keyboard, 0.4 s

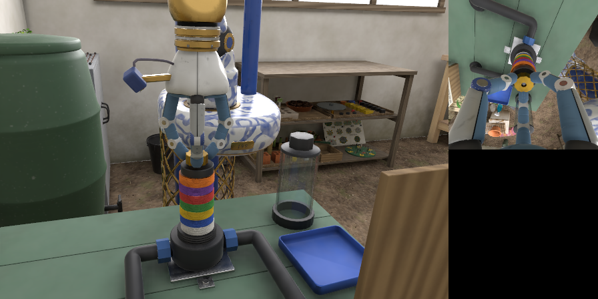R -36 193 472, -1 100 0, -8 0 100, 26, tips 0 -20 146, 19 10 146, -18 11 146. Base. Camera 386, 1 37 93, 100 -3 0

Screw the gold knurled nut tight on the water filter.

> e48 x15 middle 0 -1 0
